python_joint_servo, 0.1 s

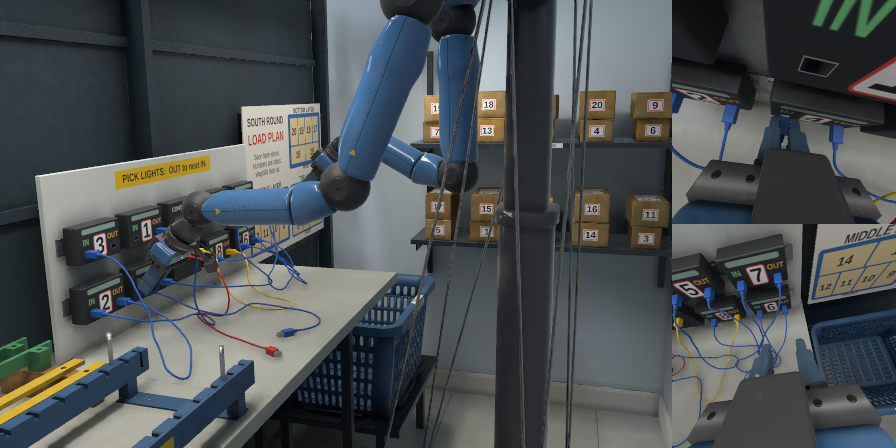R joints 18 -9 124 13 -72 -17, 502 -304 249, 71 0 -71, -1 -100 0, 34. L joints 2 15 72 1 -49 -2, 662 235 104, 62 1 -78, 2 -100 0, 15. Torso joints 826. Base. Camera -190 1410 495, 33 -93 -19, -94 -33 -3
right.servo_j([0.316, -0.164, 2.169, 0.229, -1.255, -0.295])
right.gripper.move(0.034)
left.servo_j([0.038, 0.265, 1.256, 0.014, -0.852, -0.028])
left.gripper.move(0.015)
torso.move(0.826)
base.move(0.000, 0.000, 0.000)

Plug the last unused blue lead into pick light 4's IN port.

right.servo_j([0.312, -0.157, 2.160, 0.226, -1.255, -0.292])
left.servo_j([0.057, 0.281, 1.219, 0.080, -0.807, -0.129])
left.gripper.move(0.000)
